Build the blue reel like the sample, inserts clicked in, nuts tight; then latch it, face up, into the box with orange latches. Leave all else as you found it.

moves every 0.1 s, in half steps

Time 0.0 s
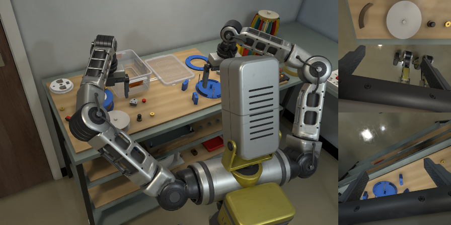C542 R562656465500600500404500471110e626615436 L461667449500600500596500529110e461630379

hold
R500496500 L500496500
R500484500e500484500 L500484500e500484500
R500466500e500466500 L500466500e500466500
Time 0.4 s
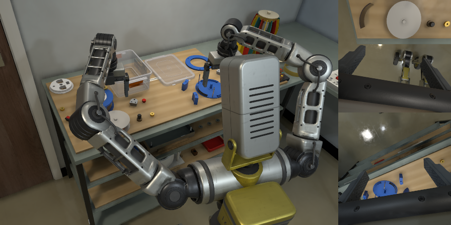C542 R562653466500600500404500471110e626614436 L461665449500600500596500529110e461629379

R500452500e500456500 L500452500e502454501
R500448500e498456499 L500448500e503454503
R500452500e498458499 L500452500e502456501
R500458500e500458500 L500458500e500458500
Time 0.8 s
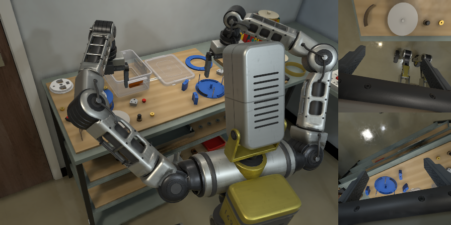C542 R562643465500600500404500471110e626604435 L461654449500600500596500529110e462619380

R500458500e500458500 L500458500e500458500
R500460500e500458500 L500458500e500458500
R500460500e500458500 L500458500e500458500
R500468500e502460501 L500466500e497460497
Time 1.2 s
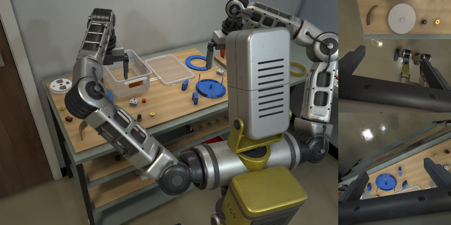C542 R562634465500600500404500471110e626595435 L461645449500600500596500529110e461610380

R500482500e503468503 L500482500e494472498
hold
hold
hold
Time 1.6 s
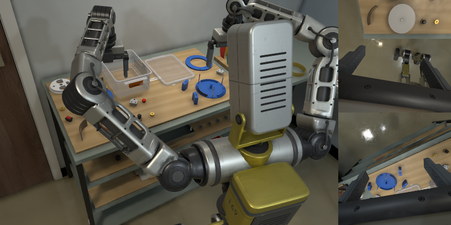C542 R562633466500600500404500471110e627591436 L461644449500600500596500529110e461606379

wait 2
R500498500
L497498497
L494496495500498500500
L489494488503494500500
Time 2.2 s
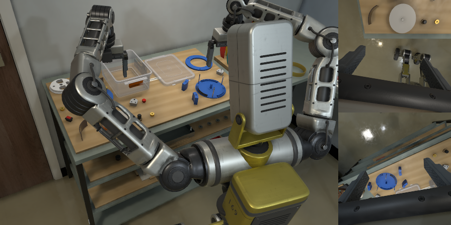C542 R562633466500600500404500471110e627591436 L460643449500600500595500530110e461606379

L484492484503492500500
L480490481503492500500e498494477
L477490478503490500500e500492474
L476488472504488501500e497496466
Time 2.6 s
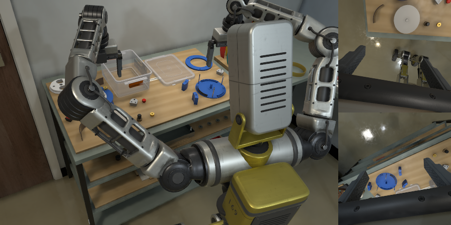C542 R562633466500600500404500471110e627591436 L456641444500600503593499537110e460606374

L473488467506486499500e494500464
L468488463506484499500e492500460
L466488459505482497500e492502457
L466490456507482495500e491506454
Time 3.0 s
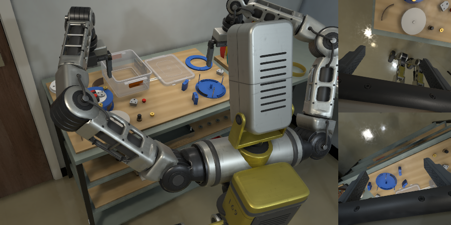C542 R562632466500600500404500471110e626591436 L449639436501600507588495548110e458606365

L467494455507482495500e492510450
L467498452508482494500e492512450
L470502449506482492500e492518447
L472508449506482489500e489522447
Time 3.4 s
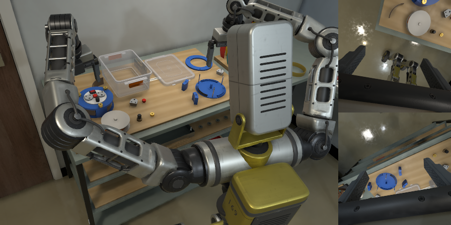C542 R562633466500600500404500471110e626591436 L442639425505599513580488559110e456609354

L475512451507482488500e489526447
L480516455509482486500e490532450
L485522459508484484500e490538453
L489526463510486482500e487544456
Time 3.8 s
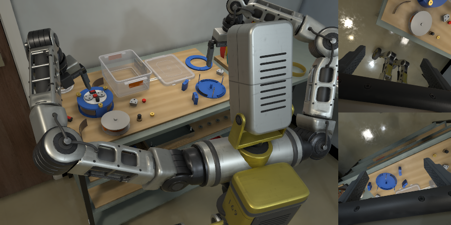C542 R562633466500600500404500471110e626591436 L438643416514597521570475567110e454616343

L494530469508488481500e488546461
L502534476507490479500e487550469
L510538485507494479500e486554476
L518538494508496478500e485560480
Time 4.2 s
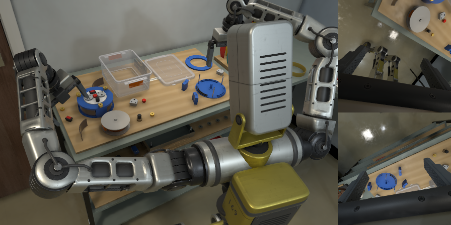C542 R562633466500600500404500471110e626591436 L439650411527592529561461569110e451627336

L524536502508500478500e485558490
L531534510507502479500e486554499
L538532516505506481500e484556510
L545526524505510481500e484554516
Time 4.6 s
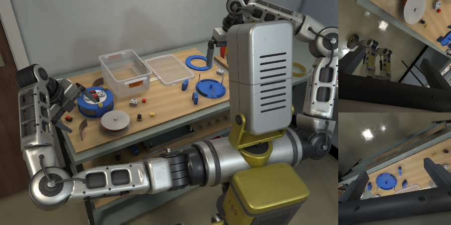C542 R562633466500600500404500471110e626591436 L447657414541585532555448565110e448640335

L553522531504512483500e483550527
L559516533504514485500e483542533
L564510535503518487500
L569502536503520490500e487532547
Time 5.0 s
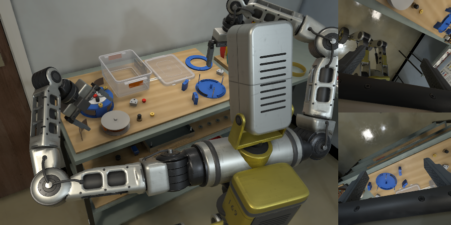C542 R562632465500600500404500471110e626591436 L460660421554579529557441557110e444649342

Re502496501 L570498535502520494500e489520548
Re502500501 L573494531500520497500e492508550
L576488527500522500500e493502556
Re502498501 L576486524500522503500e495494556
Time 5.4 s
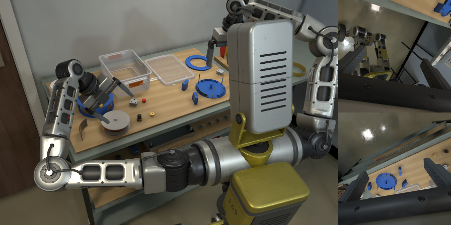C542 R562632466500600500404500471110e627591436 L475659428558579520564440548110e442652353

Re502502501 L573486519499522507500e498486553
L569484513500522510500e501478552
L566484508498520512500e503472549
L561486504497518516500e506464546
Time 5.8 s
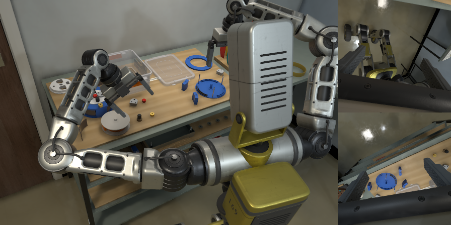C542 R562633466500600500404500471110e627591436 L490656430554583510576446538110e442648364

L557488500498516519500e508458540
L551488498498514519500e511454537
L545490496498512519500e511454530
L539494493499510520500e514454524
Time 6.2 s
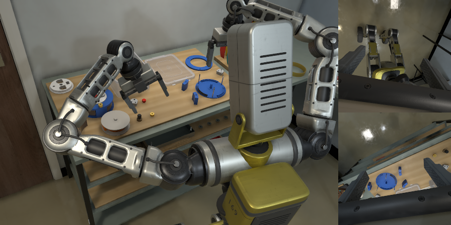C542 R562632465500600500404500471110e627591436 L501654430542591503586459531110e444638373

L533496491498508522500e515454520
L527496489498506522500e516454516
L523496488498504522500e518452512
L517496488498504522500e518454510
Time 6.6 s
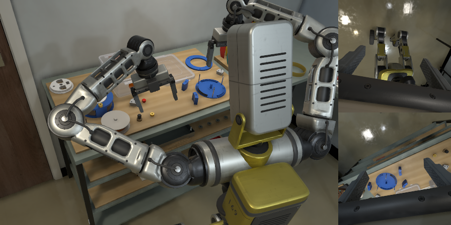C542 R562632466500600500404500471110e627591436 L506653428526596500593475527110e448628376

L513498490499502520500e519456505
L510500490500500518500e517462501
L508498491500500518500e518462500
L505498491499498517500e517466498
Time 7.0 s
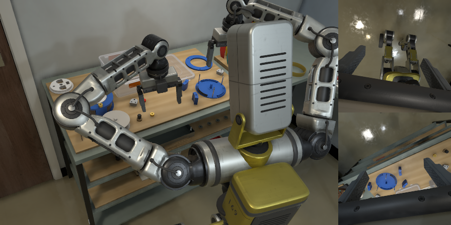C542 R562633466500600500404500471110e627591436 L508652426512599500596488527110e452619377

L502500491499498514500e515470497
L501500493500498513500e512476495
L499498494501498511500
L498498496501498508500e509484495
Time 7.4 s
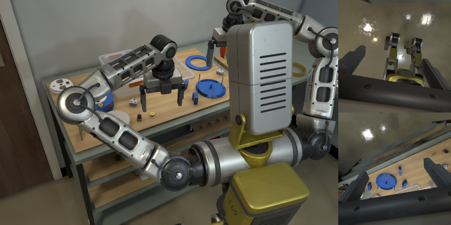C542 R562633466500600500404500471110e627592436 L508652424503600500596497529110e455614377

L498500496499500507500
L500500497501500506500
hold
hold
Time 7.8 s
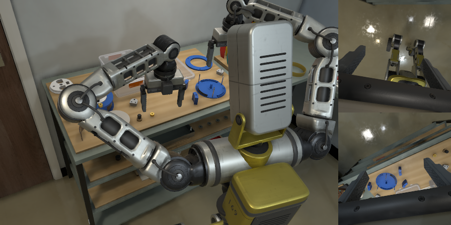C542 R562632466500600500404500471110e627591436 L508652424500600500596500529110e456612376

R513502500 L491492505
R530504504 L480484515
R558506509e554502495 L464468528e503496500
R582510511e573506490 L450456539e505492504
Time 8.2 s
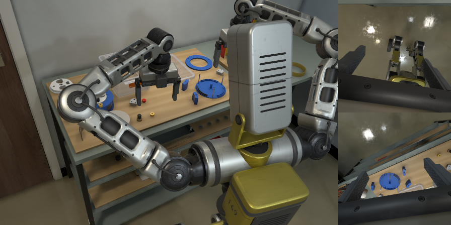C542 R571634467500600500404500471110e633592436 L502647428500600500596500529110e456612376

R602512512 L443448544
R609512512e597538502 L443452544499498502500
R606512513 L456464534
R594512512 L472476521
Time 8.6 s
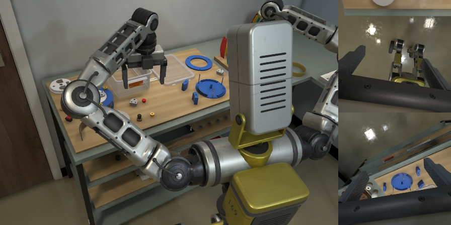C542 R593636469499600500404499471110e652598435 L492638436500600499595500530110e457611379

R568508509 L488488508
R540504505
R519502502
hold
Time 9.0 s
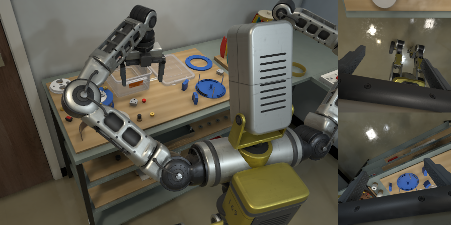C542 R601637470500600500404500471110e660603434 L491637437500600500595500530110e458610379

R500500500
hold
B501500500
B509500499
B523500496
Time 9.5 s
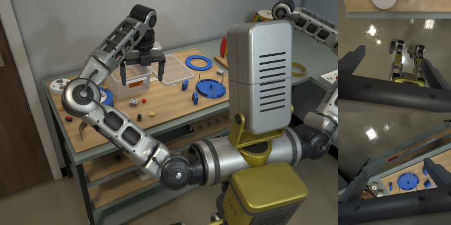C542 R601637472500600500404500471110e660603435 L491637438500600500595500530110e458610380

R499502504 B539500493
B550500492
B555499491
B553499491
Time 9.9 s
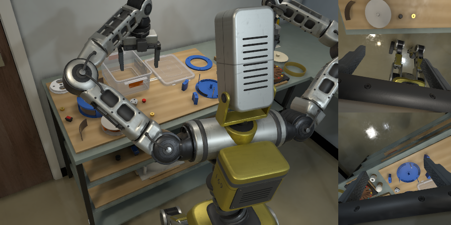C542 R597637492500600500404500473110e656603452 L487637461500600500596500527110e452610402

B545500492
B532500495
B516500498
L501498496 B507500507
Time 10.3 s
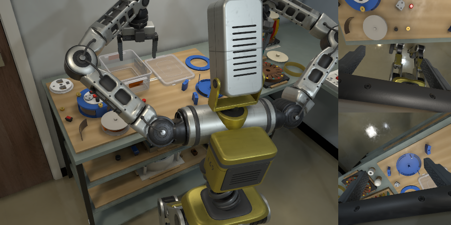C542 R595637504500600500403500475110e653603465 L484638474500600499597500526110e449610418

B512500523
B523501541
L495504506 B532502552
R496502505 L496502502 B534502554
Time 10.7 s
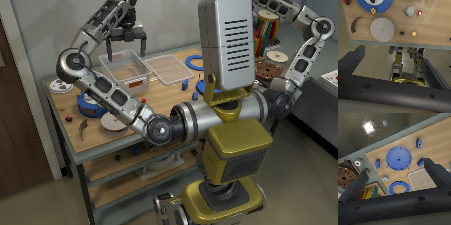C542 R579637516500600500407500463110e643603482 L472638473500600500593500538110e445611414

B529501547
B519500532
hold
R505498497 L504498498
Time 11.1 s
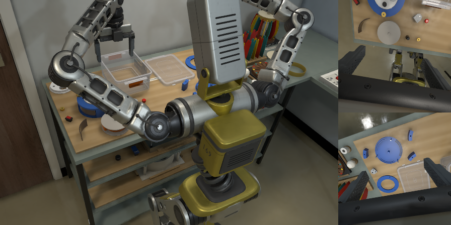C542 R568637524500600500410500456110e631602498 L465637472500600500589500545110e441611410

hold
hold
hold
hold
hold
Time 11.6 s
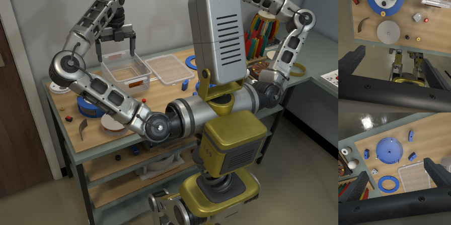C542 R568637523500600500410500456110e632603497 L465637472500600500589500545110e441611410

R502514504500512500460
R501530508500526500460
R503552515500544500460e510522516
R505568519500558500460
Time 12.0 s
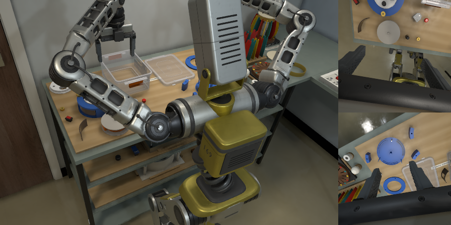C542 R569643525500600500404500473055e634605498 L465637472500600500589500545110e441610410

R505578522500566500473e515532520
R505580522500570500500e513534521
R505582522500570500500e512538523
R505582522500570500500e511538522
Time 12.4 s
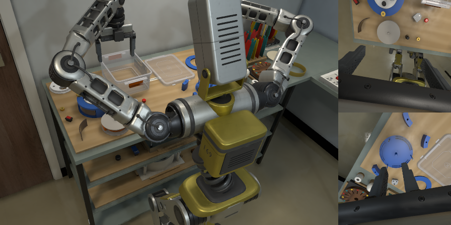C542 R570660530500600500403500523028e636612503 L465637472500600500589500545110e441610410

R505582522500572500500e509542523
R505580522502572501500e508540522
R505580522502570501500e506542521
R505582522500570500500e505540519
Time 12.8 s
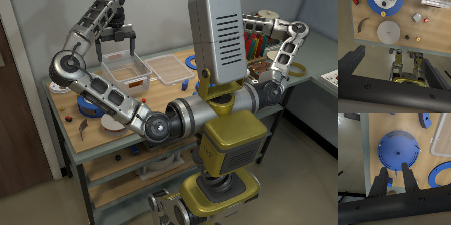C542 R571678535500600500427500569028e638621508 L465637472500600500589500545110e441610410

R505580522500570500500e502542520
R505574519500566500500e500540518
R503558515500550500500
R503538513502534501500
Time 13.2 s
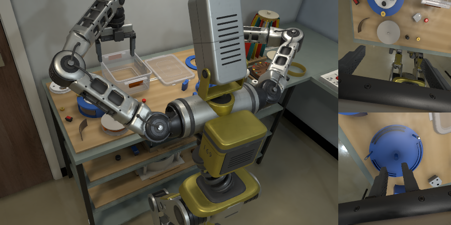C542 R572694539500600499465501594028e638629512 L465637472500600500589500545110e441610410

R501518506503518500500
hold
R500500500500500500500
hold
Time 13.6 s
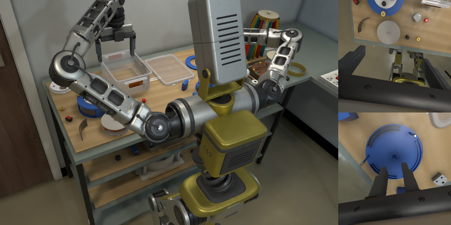C542 R572696539500600500473500596028e638629512 L465637472500600500589500545110e441610410

R500502500
R501510498
R501524498
R501542498e501526508
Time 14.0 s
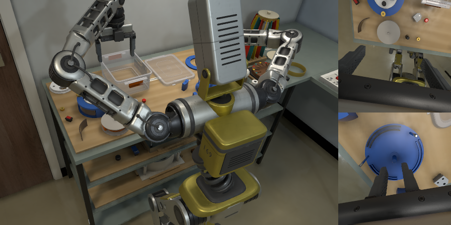C542 R572698539500600500473500596028e638630512 L465637472500600500589500545110e441610410

R501554498e502534510
R502552501
R502542501
R500532500
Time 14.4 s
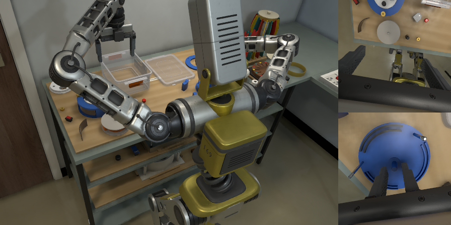C542 R572709539500600500473500596028e637636514 L465637472500600500589500545110e441611410

R500524500
R500512500
R500504500
hold
hold
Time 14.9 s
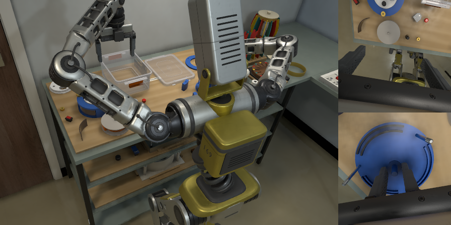C542 R572712539500600500473500596028e637637515 L465637472500600500589500545110e441611410

R500500500500500500472
hold
hold
hold
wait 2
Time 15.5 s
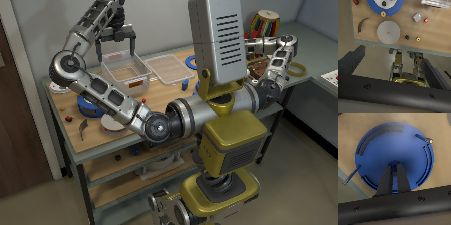C542 R572712539500600500473500596011e637637515 L465637472500600500589500545110e441611410

R500486500
R500468500
R497440497
R486420491
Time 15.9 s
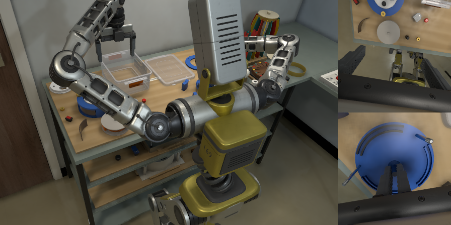C542 R572706539500600500473500596011e638635514 L465637472500600500589500545110e441611410

R459418477e476460501
R431434458e450454510
R411464445e428460518
R400492438e417472522
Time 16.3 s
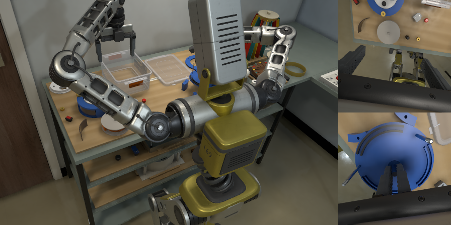C542 R559692531500600500473500596011e629627515 L465637472500600500589500545110e441610410

R397506436e407480522
R397508436e401484516
R397508436e397484508
R396510437e392488502
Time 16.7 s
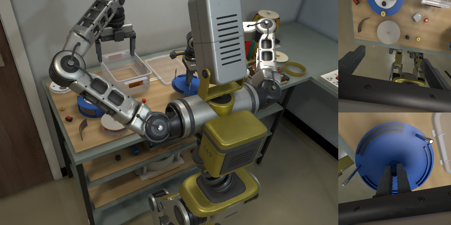C542 R537693517501600500473500596011e607622519 L465637472500600500589500545110e441611410

R399516437e393496497
R408528442e399508494
R432552460e423522496
R463572479e448532501
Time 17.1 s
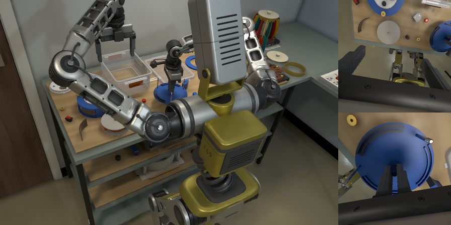C542 R518700506501600500473500596011e586624518 L465637472500600500589500545110e441611410

R485564493
R497542497
R500520500
hold
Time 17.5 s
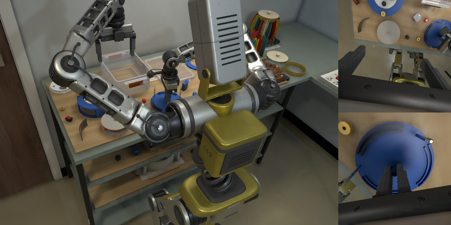C542 R516710504500600500473500596011e582629518 L465637472500600500589500545110e441610410

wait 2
R502500501
R502506501
R500510500
R500512500
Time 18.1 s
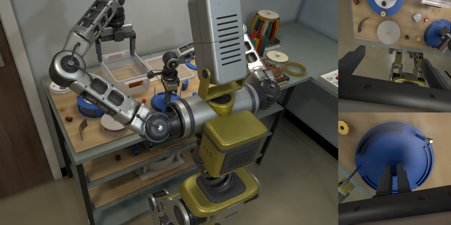C542 R516711505500600500473500596011e582629519 L465637472500600500589500545110e441611410

R500510500
hold
hold
R500502500500500500510
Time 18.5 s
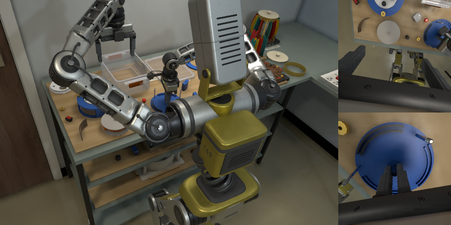C542 R516712505500600500473500596011e582630519 L465637472500600500589500545110e441610410

R500502500500500500509
R500502500
hold
hold
hold
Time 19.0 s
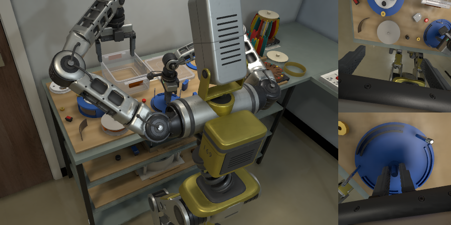C542 R516713505500600500473500596020e581630519 L465637472500600500589500545110e441611410

R500486500 L491514495500502500460
R500470500 L480530489500506500460
R504442501500502500500 L465556479500514500460
R513418506500504500500 L452580473500518500460
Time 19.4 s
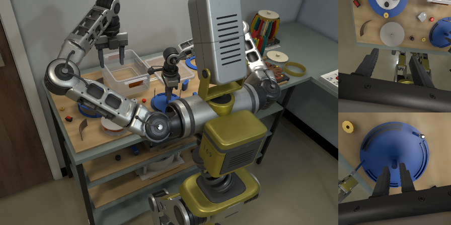C542 R517704505500600500474500597020e583627518 L460646469500600500592500538046e438615407

R538412516500510500500 L441596467500522500460
R565420525500518500500 L437602463500524500485e470570442
R590444536500526500500 L435606462500524500500e477570437
R605466540498528499500 L435606462500524500500e484570438
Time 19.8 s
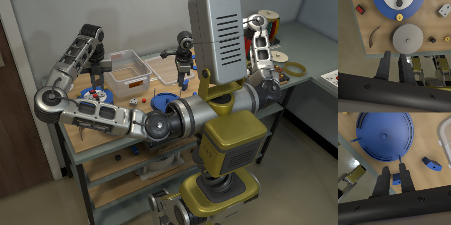C542 R532689511500600500488500599020e600619517 L446668461500600500598500522017e431630395

R612482543498530499500e615496489 L434606464500524500500e492568441
R614484545500530500500e615504481 L434604464500524500500
R612484543501530498500e611512475 L438598465500522500500
R612484543500530497500e607522471 L444588467500520500500
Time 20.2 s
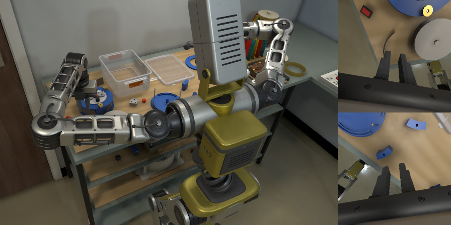C542 R556685520499600500510500599020e625620514 L433690453501600500600499505017e431644383

R612484546498530499500e602528465 L459566477499516502500
R611484545500530500500 L475540487500510503500
R603486541501528498500 L488518495
R590488536500524497500
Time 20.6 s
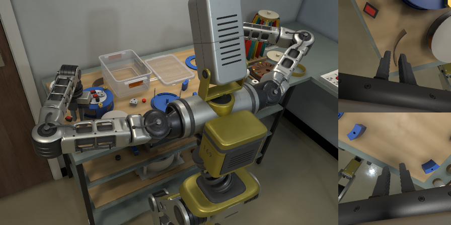C542 R579682529499600500531500595020e645627506 L428698451500600500600500499017e431648379

R566492526500518497500 L498500499
R542494519501512498500
R519498508
hold
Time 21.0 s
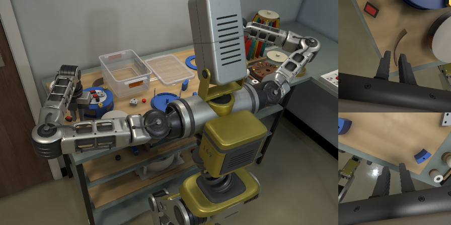C542 R586681532499600500538500593020e652632502 L428698451500600500600500499017e432648379

hold
hold
L502512501
L502524501
L500538500
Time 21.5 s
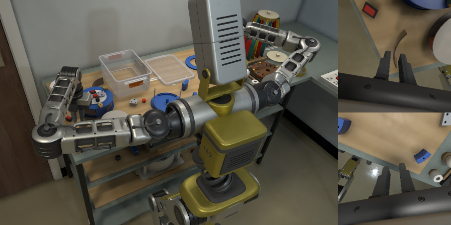C542 R586681532500600500538500593020e652632502 L428700451500600500600500499017e431649379

L500542500
L501538498
L500528500
L500514500
